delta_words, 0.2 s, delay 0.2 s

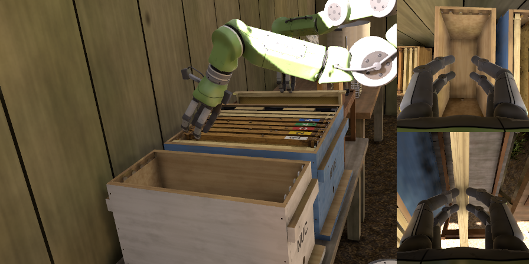R 318 451 1680, 0 100 0, 46 0 89, 11, tips 18 -13 144, 18 14 145, -18 14 145, -18 -16 146. L -50 339 997, -44 87 23, 46 0 89, 30, tips 18 23 147, 18 -23 146, -18 -23 147, -18 23 146. Base. Camera 1276, -5 33 94, 99 13 0

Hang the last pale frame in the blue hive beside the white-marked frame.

R up 89 near 2 tipaway 0 close 11t500523487i500464477m500465477r500538476 L right 0 tipaway 0 open 1i500500500m500500500r500499500 B500500500
